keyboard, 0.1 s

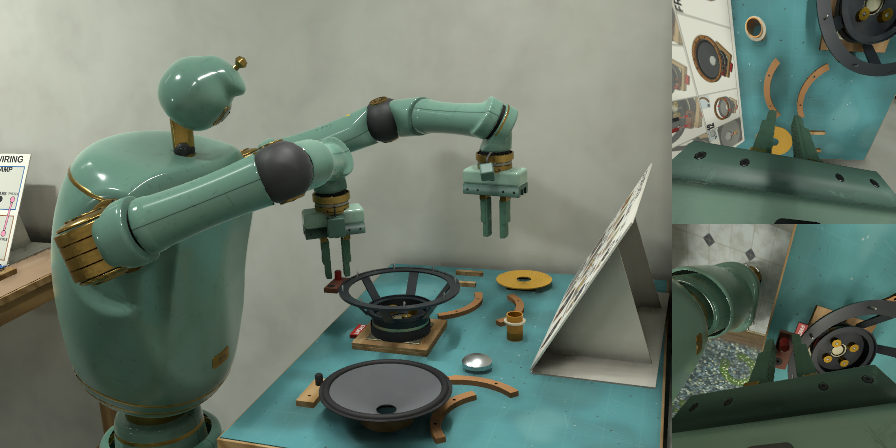R -31 499 1469, 1 100 0, 99 -1 14, 24. L 274 451 1502, 0 100 0, -84 0 54, 22. Base. Camera 616, -2 27 96, 100 7 0

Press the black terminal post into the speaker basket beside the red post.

R> r1
